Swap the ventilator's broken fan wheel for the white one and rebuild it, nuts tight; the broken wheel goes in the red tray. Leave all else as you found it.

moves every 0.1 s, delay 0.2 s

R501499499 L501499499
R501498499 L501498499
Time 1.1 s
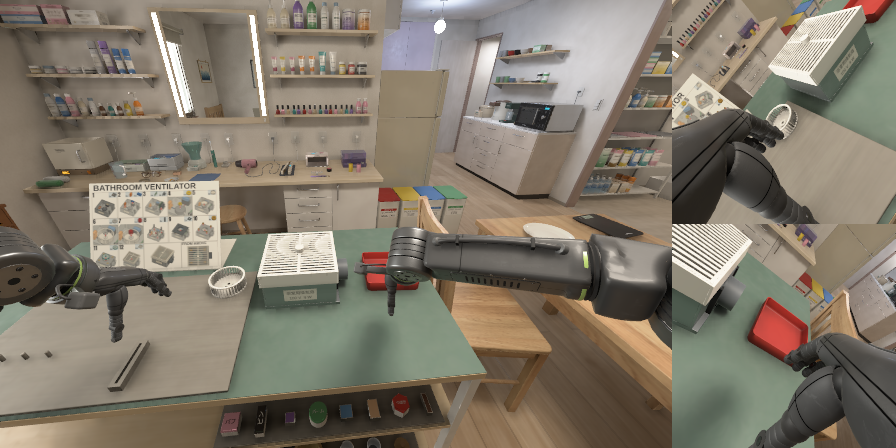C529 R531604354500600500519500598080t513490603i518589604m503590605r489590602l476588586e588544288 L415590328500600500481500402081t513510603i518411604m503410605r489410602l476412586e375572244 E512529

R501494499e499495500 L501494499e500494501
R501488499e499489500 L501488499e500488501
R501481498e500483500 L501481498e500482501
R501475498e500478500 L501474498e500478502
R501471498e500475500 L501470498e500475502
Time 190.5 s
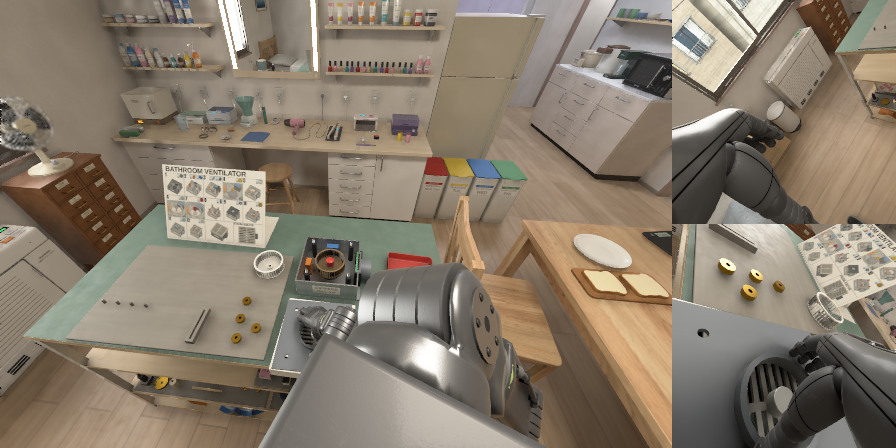C542 R485678330498600502431497573080t511478597i518600598m503601598r489598598l477595581e565620276 L380586174500600500589500455081t513510603i518411604m503410605r489410602l476412586e449567112 E438542

Rt502502501
Rt501502501
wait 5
R501500501
hold
hold
R500495501
R500489501
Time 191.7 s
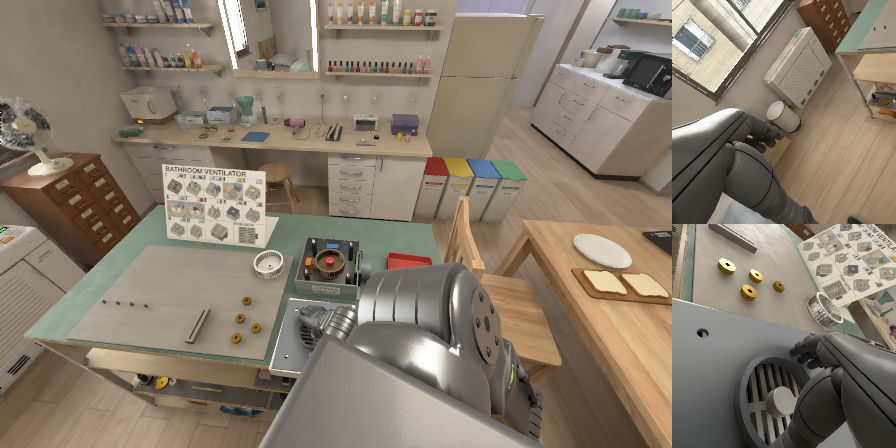C542 R485678330498600502431497573080t513479597i518599598m503600599r489600596l477597579e565620276 L380586174500600500589500455081t513510603i518411604m503410605r489410602l476412586e449567112 E438542

R500483501
R501479500
R501475500
R501473500
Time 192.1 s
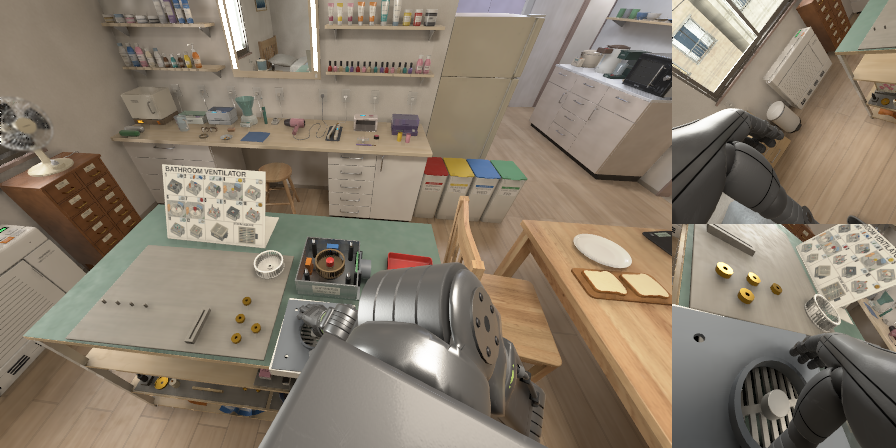C542 R485675331498600502431497573080t513479597i518599598m503600599r489600596l477597579e566619276 L380586174500600500589500455081t513510603i518411604m503410605r489410602l476412586e449567112 E438542

R501476501
R501481501
R500489500
hold
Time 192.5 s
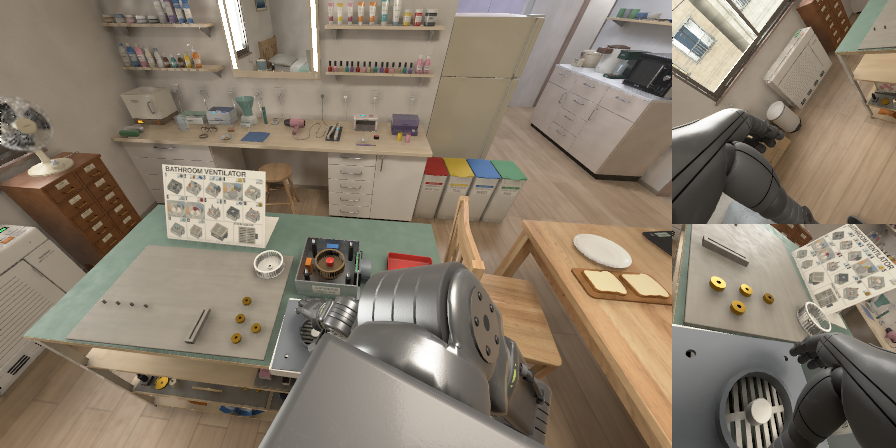C542 R485667331498600502431497573080t513479597i518599598m503600599r489600596l477597579e568618277 L380586174500600500589500455081t513510603i518411604m503410605r489410602l476412586e449567112 E438542

R500498500
hold
hold
R501500501
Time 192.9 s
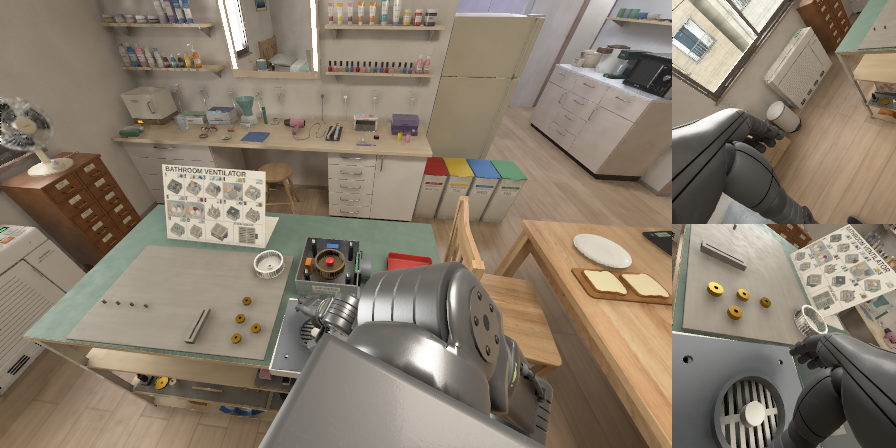C542 R485664330498600502431497573080t513479597i518599598m503600599r489600596l477597579e568618278 L380586174500600500589500455081t513510603i518411604m503410605r489410602l476412586e449567112 E438542

Ri500499500
Rt500503502i501497502m501498501r500492503l500499501
Rt501506504i501494504m501495503r500464502l501483509
Rt501508505i502492505m502492505r501439481l503452506
Rt502508504i501492504m502492505r502447463l506439483
Rt499505502i501495502m501494503r501471462l504457464
Rt499503501r501492479l502483466
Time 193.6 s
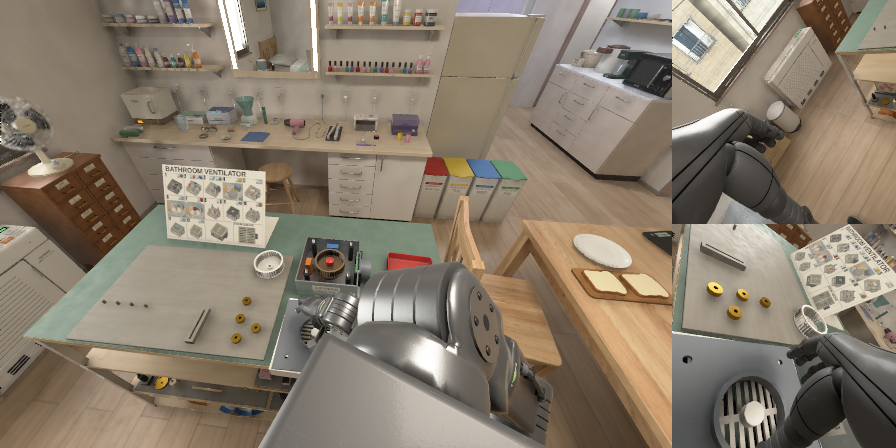C542 R485664331498600502431497573080t513484601i519594602m504596602r490563597l477576589e568618278 L380586174500600500589500455081t513510603i518411604m503410605r489410602l476412586e449567112 E438542

Rr501499493l501498483
Rr500500495l501500495
Rr500500496l501500498
Rr500500498l500500499
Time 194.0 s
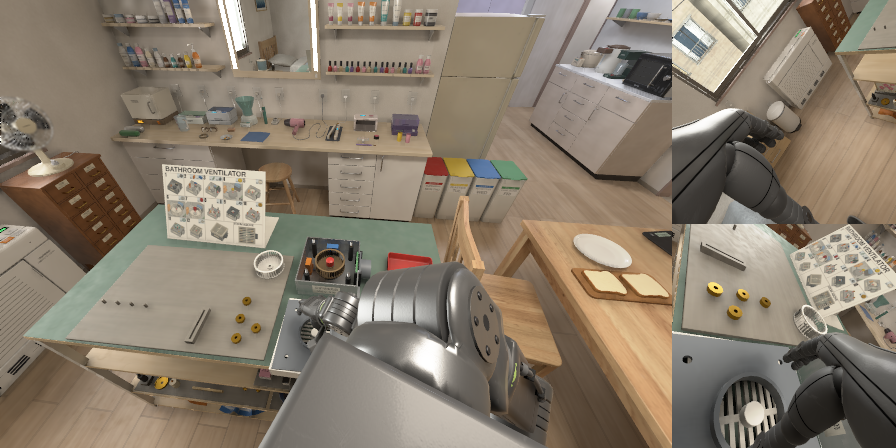C542 R485664331498600502431497573080t513489603i520589604m505590605r491534560l482533552e568618278 L380586174500600500589500455081t513510603i518411604m503410605r489410602l476412586e449567112 E438542

Rr500500499
Rt500506501i500496501m500498500
R501499506500503500500t500511501i500489501m500493500
R502497512500506500500t500515501i500484501m500488500
R504494523499511500500t500513500i500487500m500488500
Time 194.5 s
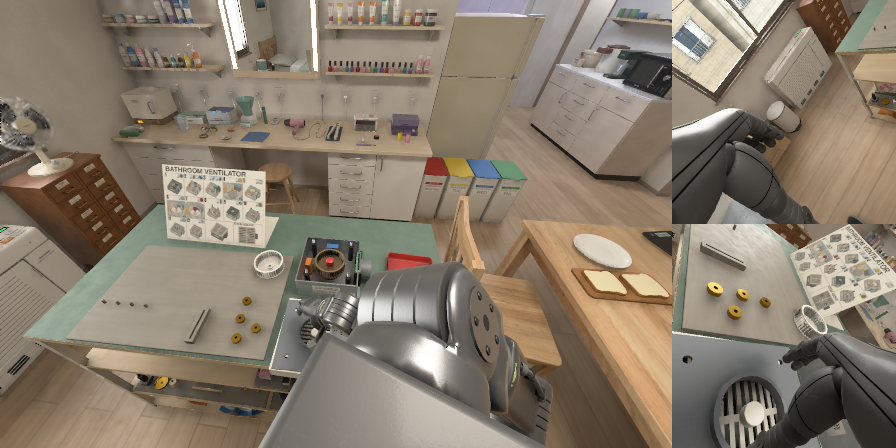C542 R485664331498600502431497573080t513493604i520587605m505589605r491534556l482533550e568618278 L380586174500600500589500455081t513510603i518411604m503410605r489410602l476412586e449567112 E438542

R506491532499515500500t499512500i500488500m500488500
R508488541499519500500i500495500m500488500
R509487548500522500500t500507500i500495500m500489500
R510487552500524500500i500496500m500495500
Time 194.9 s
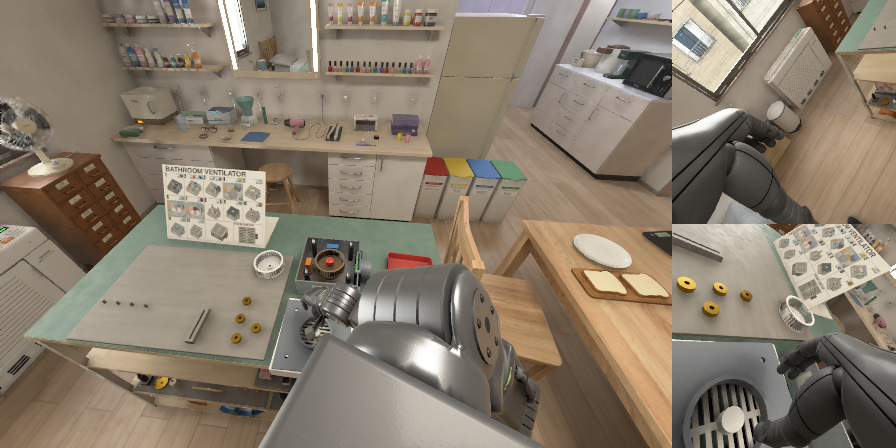C542 R486662340498600501443498582047t512510604i520568605m505572605r491534556l482533550e564621280 L380586174500600500589500455081t513510603i518411604m503410605r489410602l476412586e449567112 E438542

R510489554500525500500t500501500i500499500m500499500
R510491555500525500500t501512498i500494499m500495498r500500498l500500499
R510494555500526499500t500501500i500499500m500499500r500500499l501500500e467511529
R510497556500526499500t501511498i499494499m500494499r500500498l500500499
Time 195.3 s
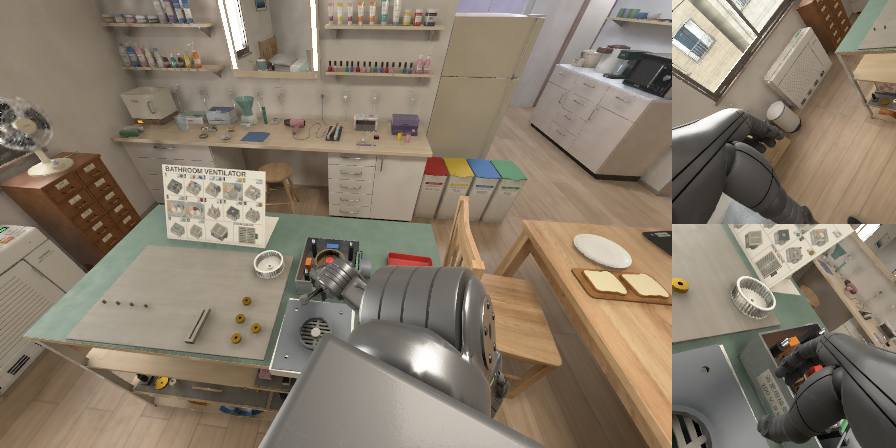C542 R489658357498600501468499595037t513515604i520565605m505565605r491534556l482533550e554626286 L380586174500600500589500455081t513510603i518411604m503410605r489410602l476412586e449567112 E438542

R510498556500526499500t499495501i500501501m500501501r500500501l500500501
R510499556500525500500
R510500555500525500500r500500501
R509502549500523499500t500497500i500501500
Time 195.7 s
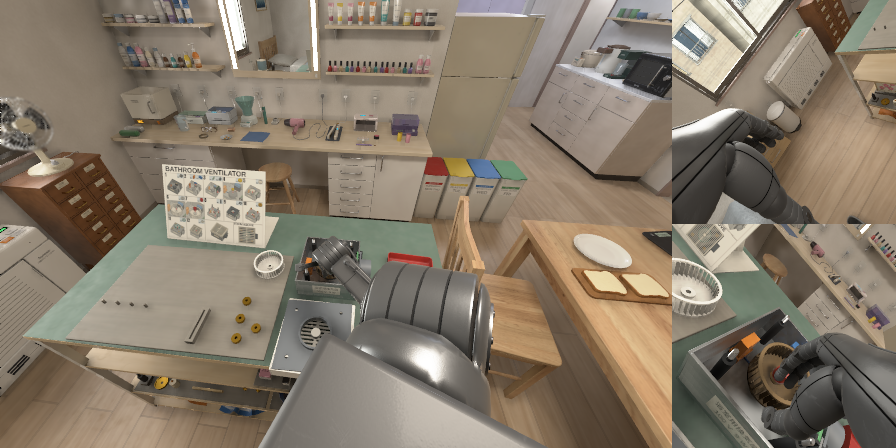C542 R491658373499600500492500600030t513519604i520562605m505563605r492534555l482533550e546628294 L380586174500600500589500455081t513510603i518411604m503410605r489410602l476412586e450567111 E438542

R508505541500521499500
R506508528500517499500
R503510517501513499500
R502508508501508499500
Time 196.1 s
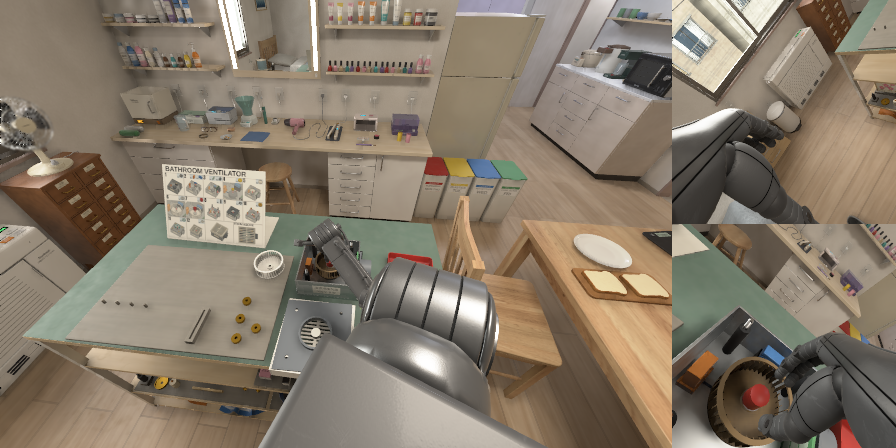C542 R494659388499600499518501598037t512515604i520564606m505564605r492534556l482533550e535628304 L380586174500600500589500455081t513510603i518411604m503410605r489410602l476412586e450567111 E438542

hold
hold
hold
R501507500
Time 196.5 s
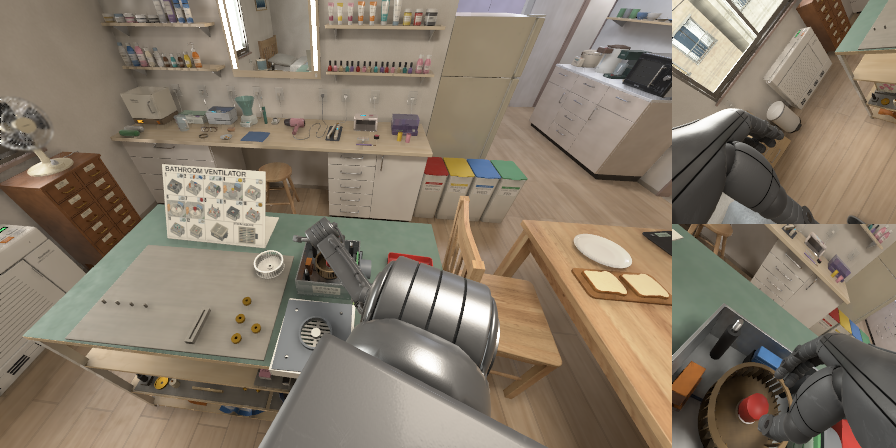C542 R494661391500600500527500596037t512514604i520564605m505564605r492534556l482533550e530628306 L380586174500600500589500455081t513510603i518411604m503410605r489410602l476412586e450567111 E438542

R501515500
R501522500
R502525500
R502523500
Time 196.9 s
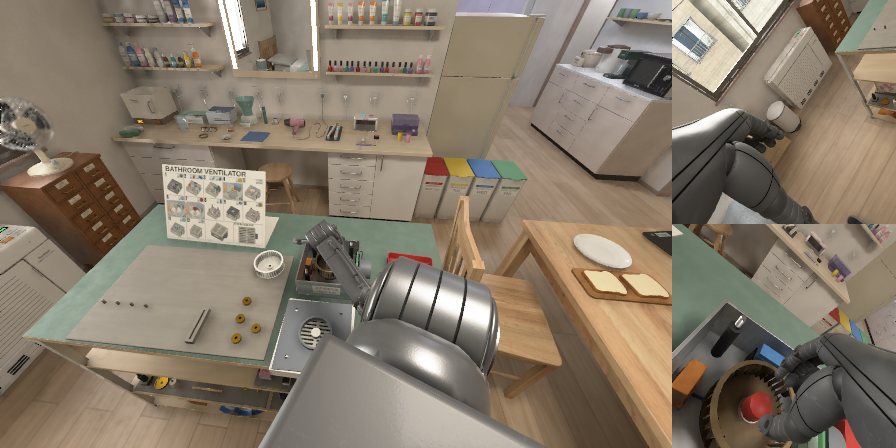C542 R494664391500600500527500596037t512514604i520564605m505564605r492534556l482533550e530628306 L380586174500600500589500455081t513510603i518411604m503410605r489410602l476412586e450567111 E438542

R502520500
R501513500
hold
hold
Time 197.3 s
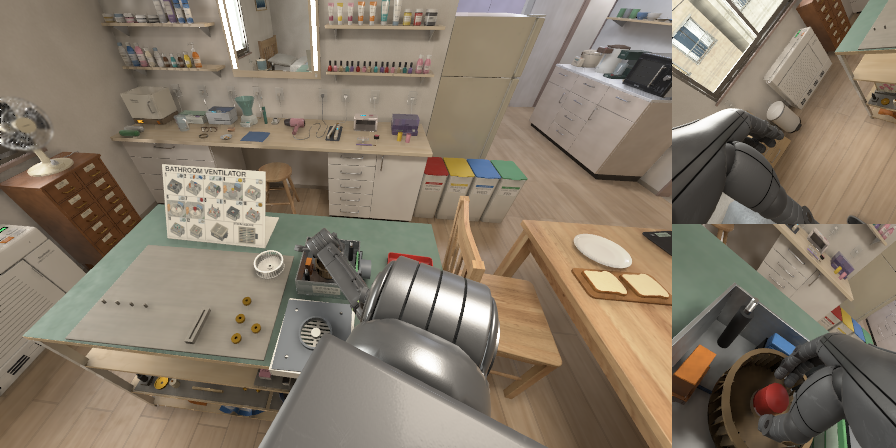C542 R495672391500600500527500596037t512514604i520564605m505564605r492534556l482533550e529628305 L380586174500600500589500455081t513510603i518411604m503410605r489410602l476412586e450567111 E438542

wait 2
Rt500505500i500495500m500495500
hold
Rt500505500i500495500m500495500
R501499500500499501500t500504500i500494500m500495500
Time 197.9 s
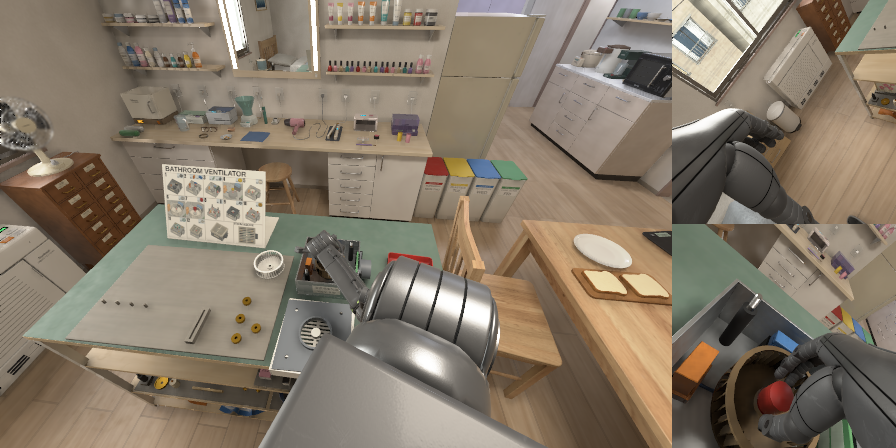C542 R494672391500600500527500596033t512516604i520562606m505562605r492534556l482533550e529628305 L380586174500600500589500455081t513510603i518411604m503410605r489410602l476412586e450567111 E438542

R501499500500498501500t500504500i500494500m500495500
R501499500500497500500t500504500i500494500m500495500
R501500500500494500500t500499500i500494500m500497500
R501500500500489500500t501511497i499494498m500495498r500500499l500500499e515497502
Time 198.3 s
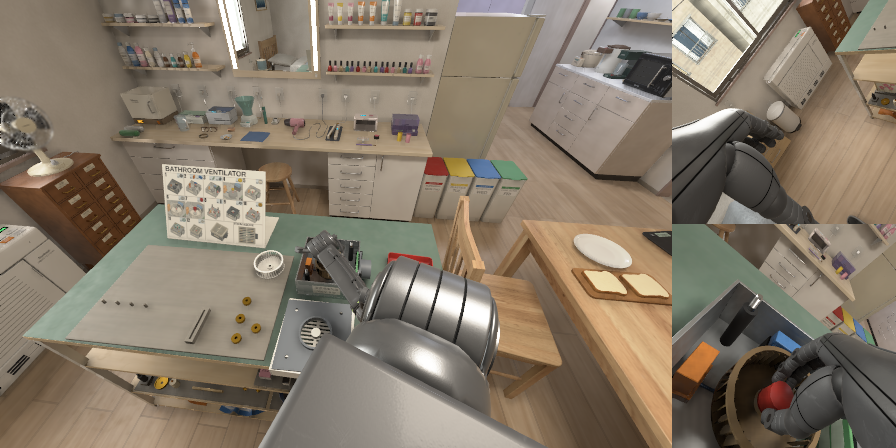C542 R494672391500600500526500597023t513520605i520556606m505557605r492534556l482533550e529628305 L380586174500600500589500455081t513510603i518411604m503410605r489410602l476412586e450567111 E438542

R501500499500479500500t502524492i498489496m500490495r500500497l501500498
R502500499500469500500t503533486i498485494m499486493
R502499499500461501500i498485494l501500498
R501499500500458501500i498483494m500486494r500500498l501500498
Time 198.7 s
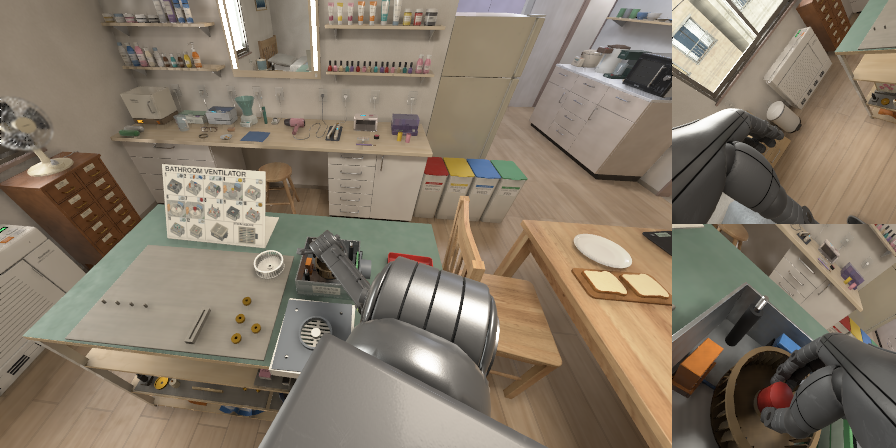C542 R494672391500600500515500599019t514522604i520553605m505554605r492534555l482533549e533628305 L380586174500600500589500455081t513510603i518411604m503410605r489410602l476412586e450567111 E438542

R501499500500457501500t497530487i497482493r500500498
R500499500500458501500t493529487r500500498l500500498
R500498499500470501500
Rt492530487r500500498l500500498
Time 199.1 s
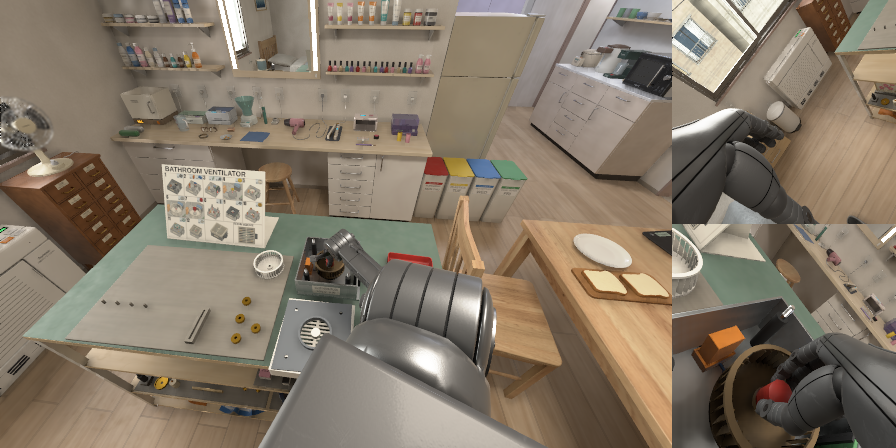C542 R494673391500600500471500596017t521524604i520554606m505553604r492534552l483533547e546622309 L380586174500600500589500454081t513510603i518411604m503410605r489410602l476412586e449567111 E438542

R501499500500493500500
hold
R502499501i498484494m499485493r500501498l500501499
hold
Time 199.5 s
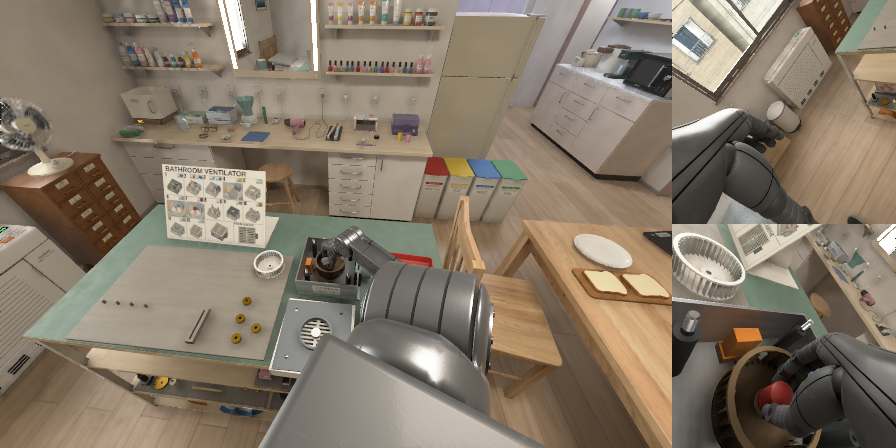C542 R494672391500600500447500585018t513523604i519553605m506555605r492533550l482533545e553617314 L380586174500600500589500455081t513510603i518411604m503410605r489410602l476412586e450567111 E438542

Rt499516495i499492497m499492497r500500499
R502498501t501500500i500499500m501500500r500499501l500499501
R500498500t500499500i500501500m501501500
R497498498t500499500i500502500m501501500
R493498498t500499500i499502500m500502500
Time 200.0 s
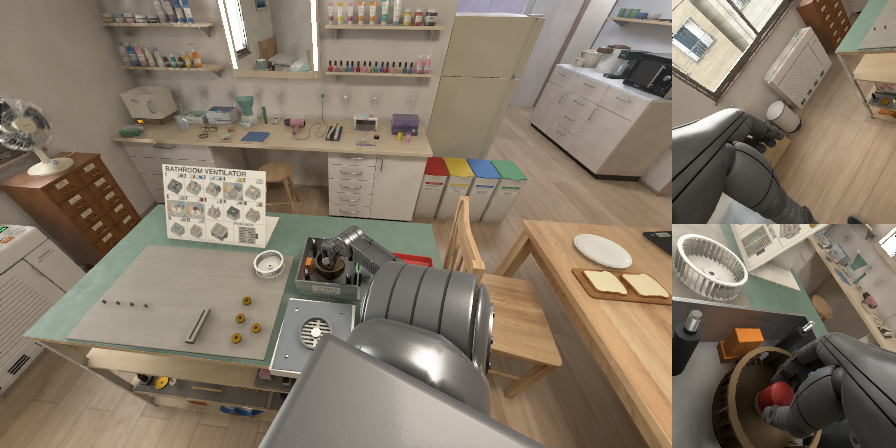C542 R494672391500600500446500584021t513521605i520554606m506556606r492533549l482533544e553617314 L380586174500600500589500455081t513510603i518411604m503410605r489410602l476412586e450567111 E438542

R488498500t500498500i500502500m500502500
R491499504t500496500i500505500m499505500r500500502l501500501
R501500507m499503500
R512500510r500501504l500501503
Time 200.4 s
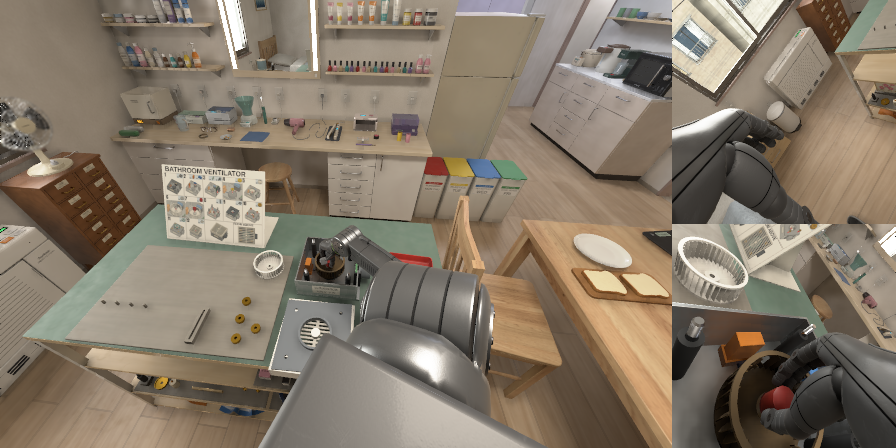C542 R491672391500600500447500585026t512518605i519557606m506558606r492533550l482533545e551617315 L380586174500600500589500455081t513510603i518411604m503410605r489410602l476412586e449567111 E438542

R518500512t500502500
R519500510t499504499m500501500r500501503l500500502
R517500504t498506499m500502500r500500502l500500501
R515500497t498506499m500503500l500500501
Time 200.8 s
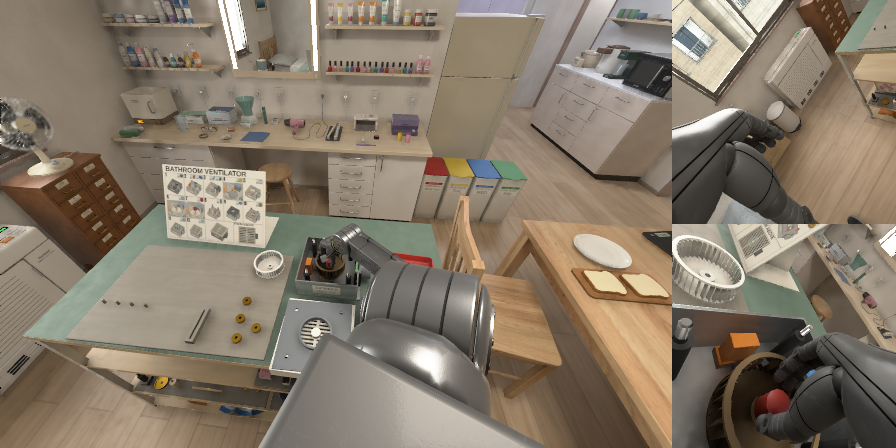C542 R494672393500600500447500585034t514513605i519560606m505559605r492534553l482533548e552616316 L380586174500600500589500455081t513510603i518411604m503410605r489410602l476412586e450567112 E438542

R512500491t499502500i501500500m500504501l500500502
R506500488
R495500486
R485500485m500499500
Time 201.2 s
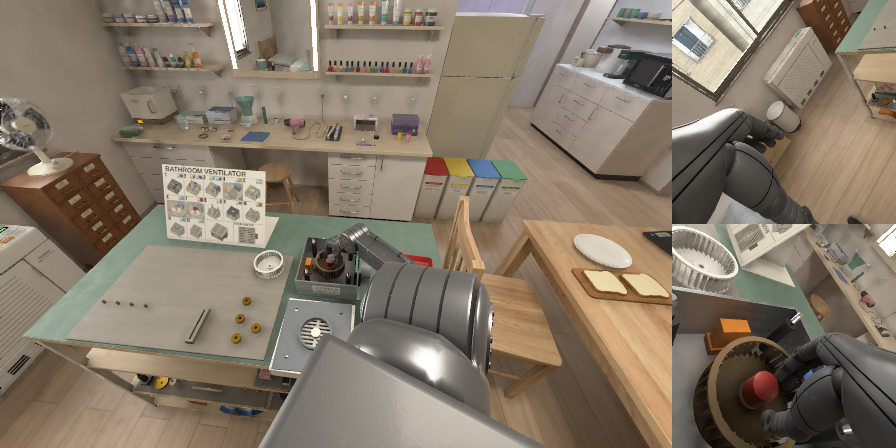C542 R498672393500600500446500584029t512519604i520560606m505560605r492534555l482533549e555615315 L380586174500600500589500455081t513510603i518411604m503410605r489410602l476412586e449567111 E438542

R479500484i500497499
R479499488i500494499
R483499496i499494499
R488499504i500499500m500495499
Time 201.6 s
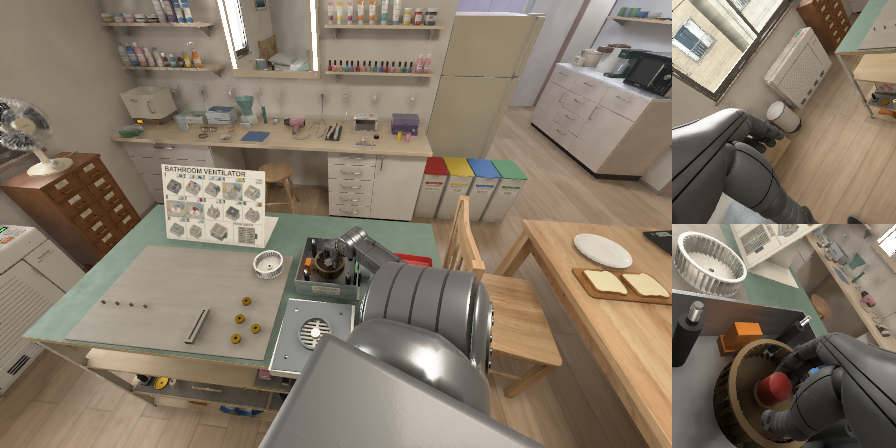C542 R495672389500600500447500585032t512519604i520564606m505563606r492534555l482533550e554617312 L380586174500600500589500455081t513510603i518411604m503410605r489410602l476412586e449567111 E438542

R493499511m500495498
R500500513m500499499
R508500513
R515500513m500501501
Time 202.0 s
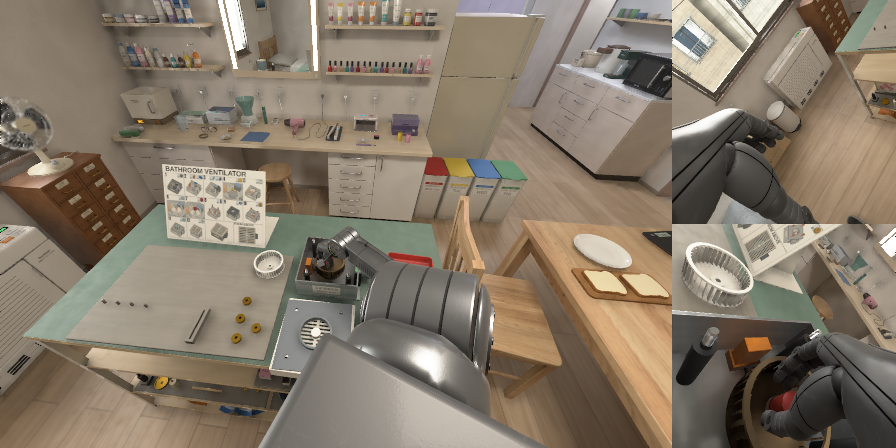C542 R490672390500600500447500585028t512519604i520560605m505559605r492534555l482533550e551618315 L380586174500600500589500455081t513510603i518411604m503410605r489410602l476412586e450567112 E438542

R519499513m500501501
R519499510m500502501
R518500504t495505499
R515500497t495506499
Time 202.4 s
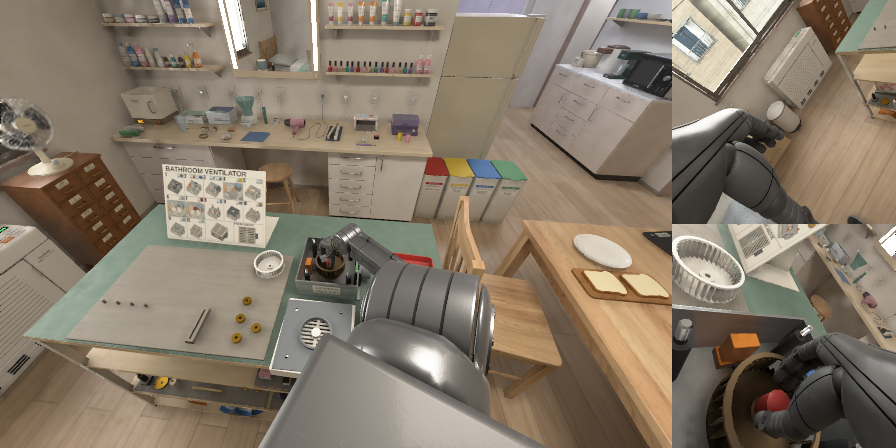C542 R494672393500600500447500585033t517514605i520560605m505559605r492534555l482533550e552616316 L380586174500600500589500455081t513510603i518411604m503410605r489410602l476412586e450567112 E438542

R512501491t499503500
R505500487t501500500m499502500
R494499486m500501500
R485500485m500499500
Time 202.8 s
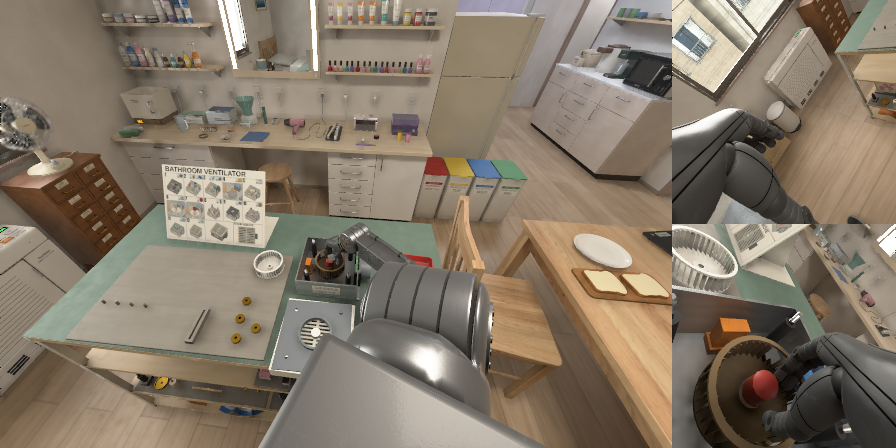C542 R498672393500600500447500585028t511519604i520560605m506561605r492534555l482533550e555615314 L380586174500600500589500455081t513510603i518411604m503410605r489410602l476412586e449567111 E438542

R479500484m500499500
R479499488i500494500
R483499496i500494499
R493499504i500498500m501495499
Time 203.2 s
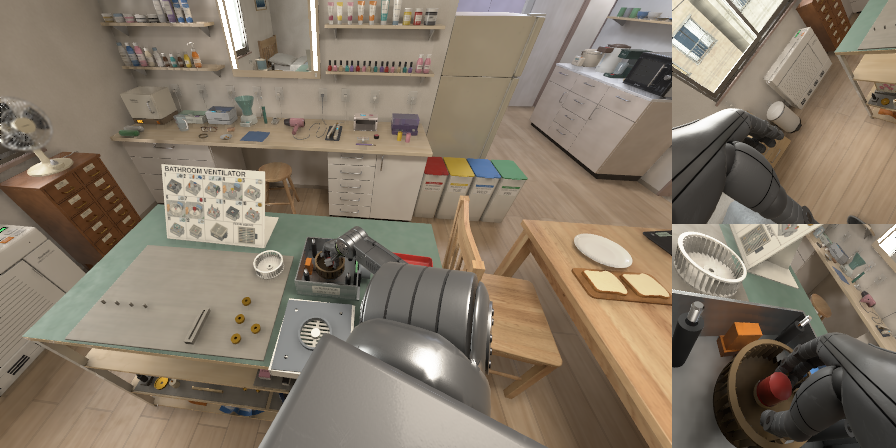C542 R494672388500600500447500585032t513518604i520562606m505564606r492534555l482533550e553617311 L380586174500600500589500455081t513510603i518411604m503410605r489410602l476412586e449567111 E438542

R506499511i500501500m501495499
R512500511m500499499
R510500508
Rm500501500
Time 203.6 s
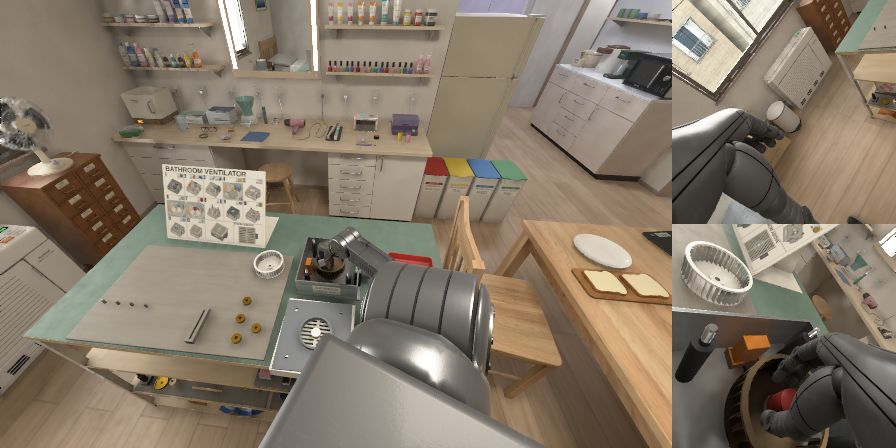C542 R493672390500600500447500585028t513518604i520560605m506559605r492534555l482533550e553617314 L380586174500600500589500455081t513510603i518411604m503410605r489410602l476412586e450567111 E438542

R502499501
hold
hold
hold
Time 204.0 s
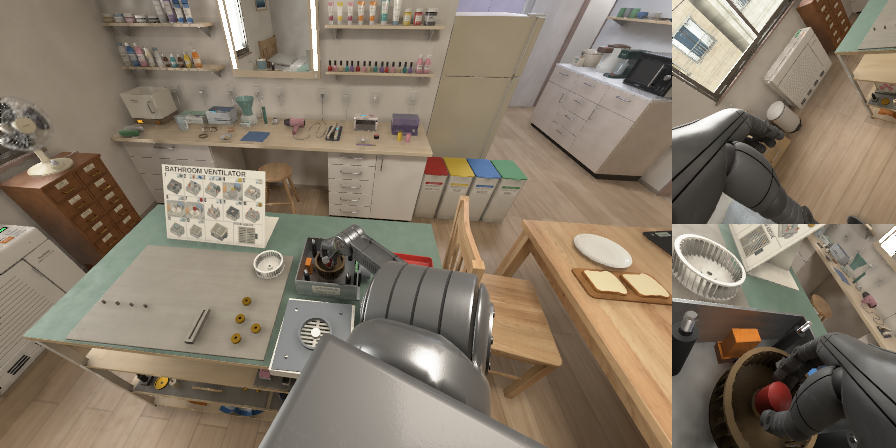C542 R494672391500600500447500585029t513518604i520560605m505560605r492534555l482533550e553616314 L380586174500600500589500455081t513510603i518411604m503410605r489410602l476412586e449567111 E438542

R496500501
R493500504
R501499508
R512499511
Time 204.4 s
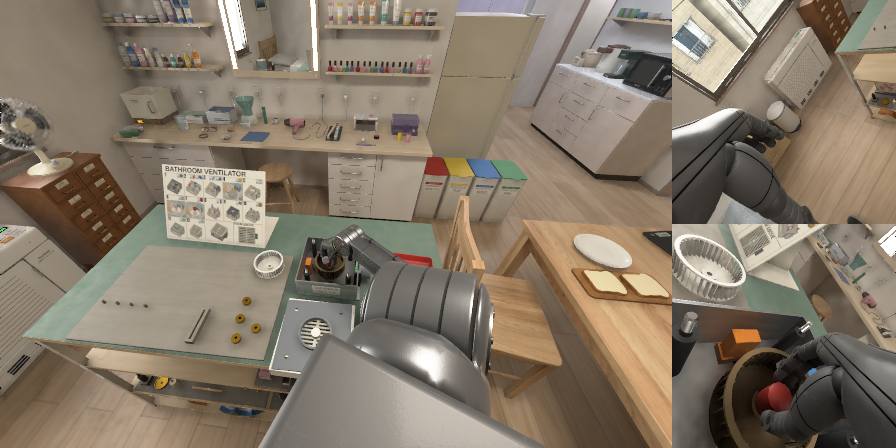C542 R494672391500600500447500585030t513518604i520560605m506560605r492534555l482533550e552617314 L380586174500600500589500455081t513510603i518411604m503410605r489410602l476412586e449567111 E438542

R517499508t500504500
R517499501t499505500
R514500494t499504500
R510500489t500501500
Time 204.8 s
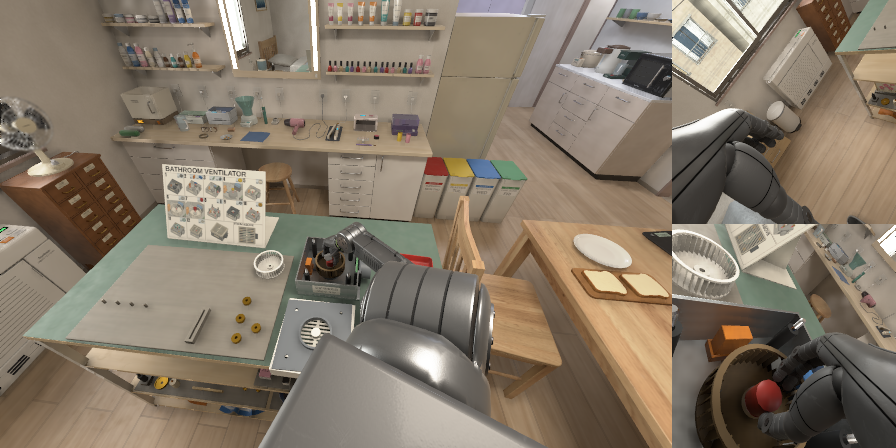C542 R496672394500600500447500585030t513517605i520560605m506559605r492534555l482533550e553616316 L380586174500600500589500455081t513510603i518411604m503410605r489410602l476412586e450567111 E438542

R500500486
R489500485t500499500
R481500484
R478500485i500494499
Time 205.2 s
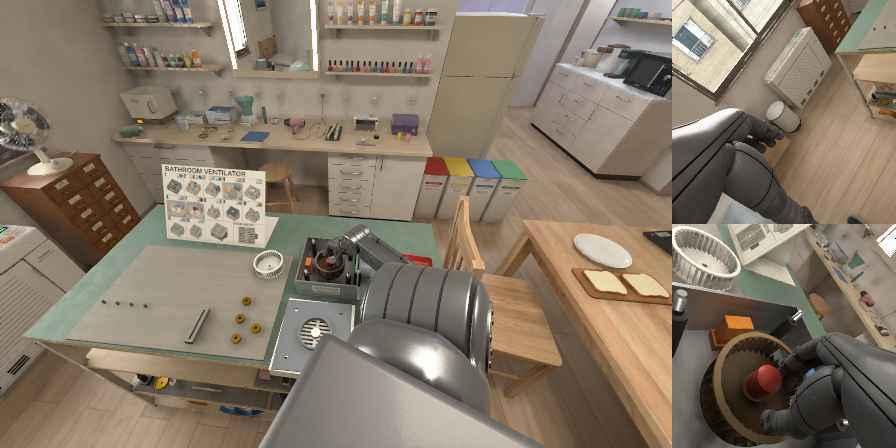C542 R498672391500600500447500585030t513519605i520564606m506560605r492534555l482533550e556615313 L380586174500600500589500455081t513510603i518411604m503410605r489410602l476412586e449567111 E438542

R481500492i500493499
R486500500m500495499
R491499508i500499500m500494499
R496499512i500501500
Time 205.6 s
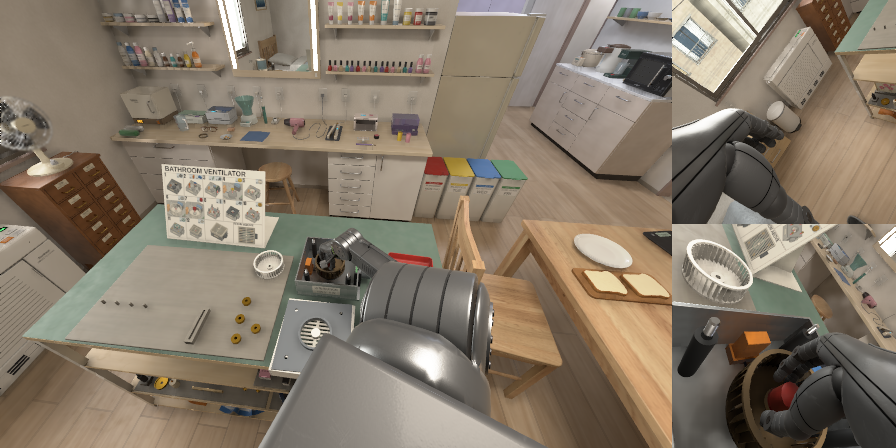C542 R492672387500600500447500585031t513518605i520559605m505564606r492534555l482533550e553618311 L380586174500600500589500455081t513510603i518411604m503410605r489410602l476412586e449567111 E438542

R503499513m500500501
R511500513m500501500
R517499513
R520499511
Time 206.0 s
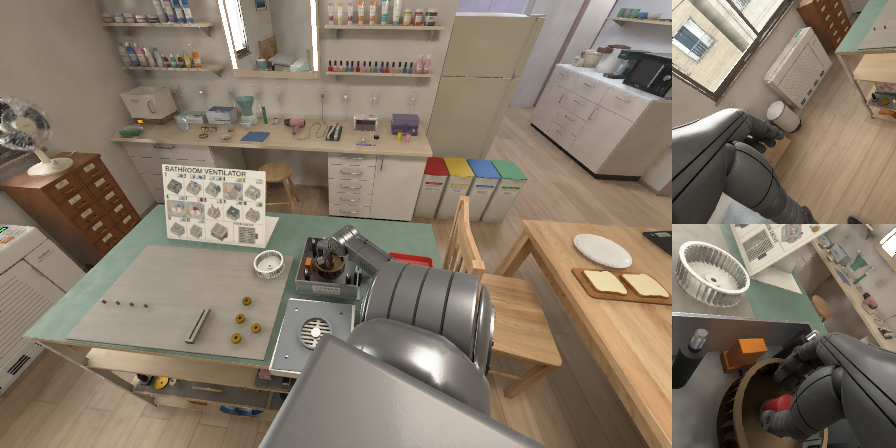C542 R491672391500600500447500585029t513518605i520560605m505560606r492534555l482533550e551617314 L380586174500600500589500455081t513510603i518411604m503410605r489410602l476412586e450567111 E438542

R519499506t495504499
R516500500t495506499
R513500493
R509500488t500501500
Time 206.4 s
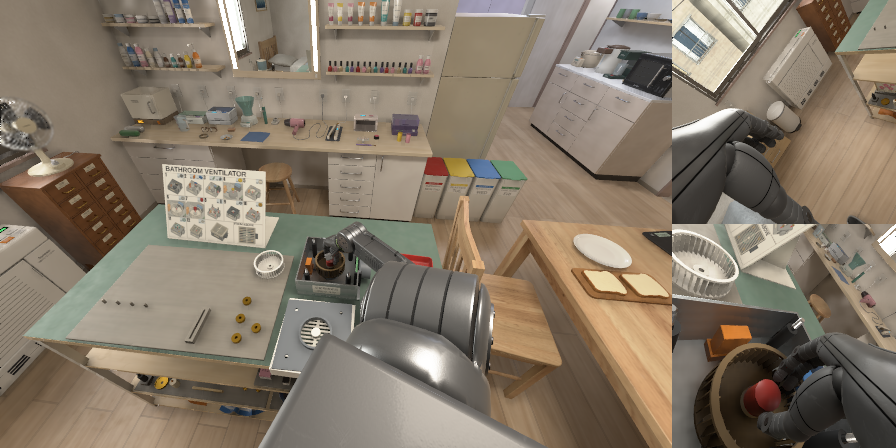C542 R497671394500600500447500585029t512518604i520560605m505560605r492534555l482533550e553615316 L380586174500600500589500455081t513510603i518411604m503410605r489410602l476412586e449567111 E438542

R500499486
R490500485
R481500484i500498500
R478500485i501494500
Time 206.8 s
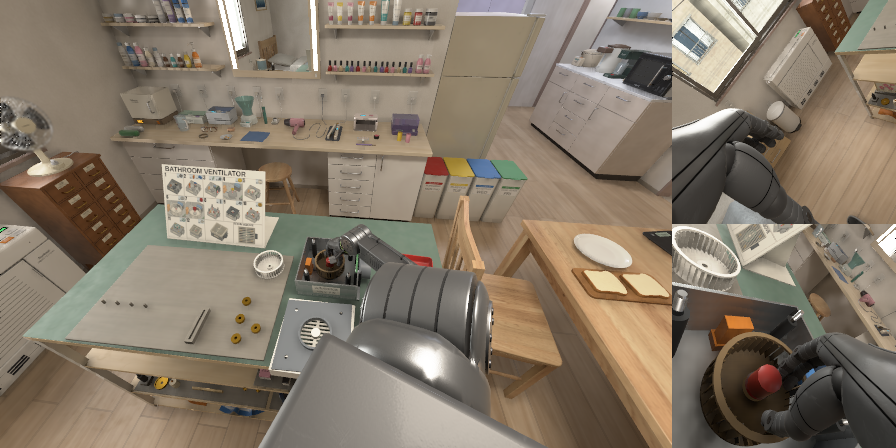C542 R498671391500600500447500585031t512519604i519565605m505560605r492534555l482533550e555616312 L380586174500600500589500455081t513510603i518411604m503410605r489410602l476412586e449567111 E438542

R480500492i501492500
R485500500
R490499508i500499500m501494499
R496499512i499501500
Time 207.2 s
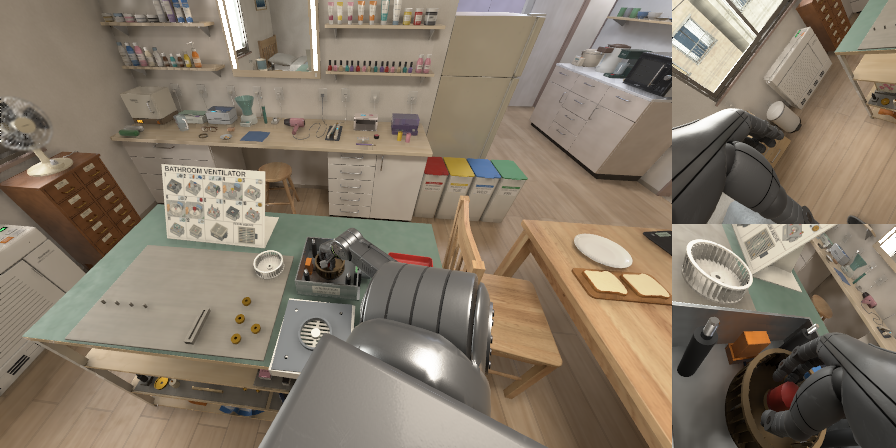C542 R492672387500600500447500585030t512519604i520559606m505564606r492534555l482533550e553618311 L380586174500600500589500455081t513510603i518411604m503410605r489410602l476412586e449567111 E438542

R504499513m500499500
R512500513i500501500m500501500
R517499513
R520499512t498501500
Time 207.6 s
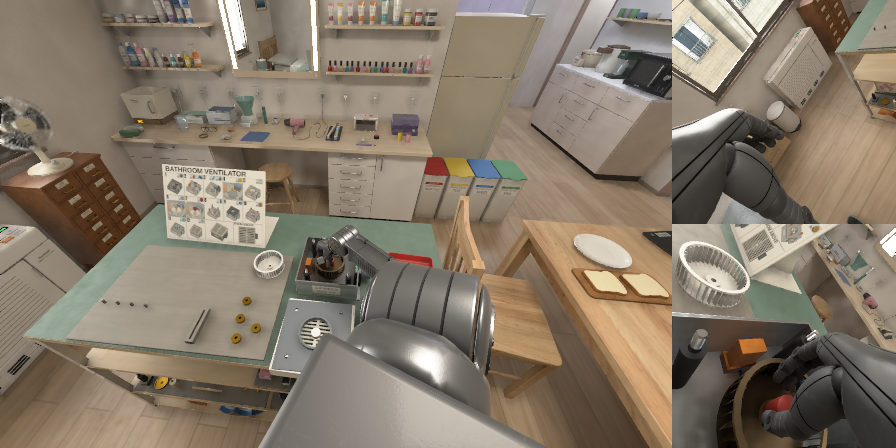C542 R492672392500600500447500585029t515517605i520560606m506559605r492534555l482533550e551617315 L380586174500600500589500455081t513510603i518411604m503410605r489410602l476412586e450567111 E438542

R519500507t495504500
R516500500t495506499
R513500493t498504499
R509500488t500501500
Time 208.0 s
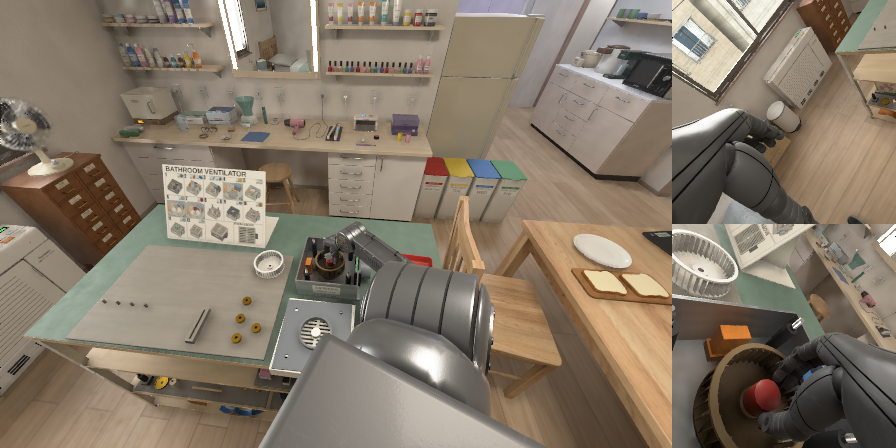C542 R497671395500600500447500585030t513517605i520560606m506560605r492534555l482533550e553615316 L380586174500600500589500455081t513510603i518411604m503410605r489410602l476412586e449567112 E438542

R499499486t501499500
R489500485
R481500484
R478500485
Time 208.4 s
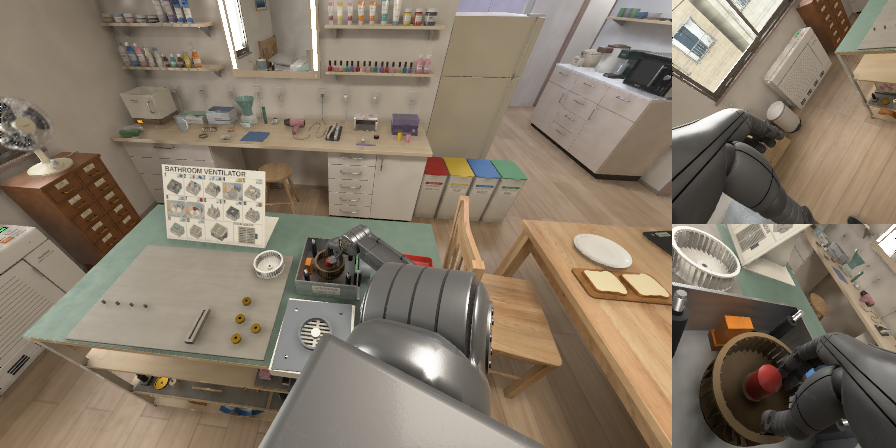C542 R498671391500600500447500585030t512519604i520563606m506560605r492534555l482533550e556615313 L380586174500600500589500455081t513510603i518411604m503410605r489410602l476412586e449567111 E438542

R481500491i500493499
R487500500m500495499
R499499508i500499500m500494499
R510499512i500501500
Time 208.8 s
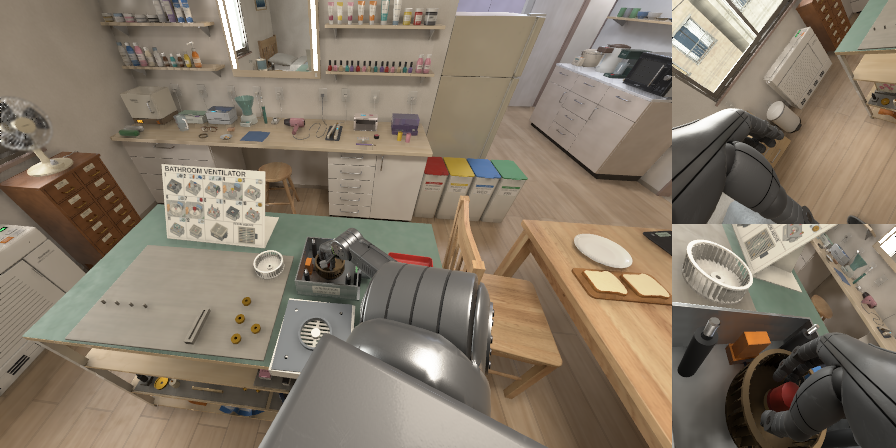C542 R492672388500600500447500585029t512518604i520559605m506562605r492534555l482533550e552618312 L380586174500600500589500455081t513510603i518411604m503410605r489410602l476412586e450567111 E438542

R512499510m500500501
Rm500501500
Rm500501500
hold
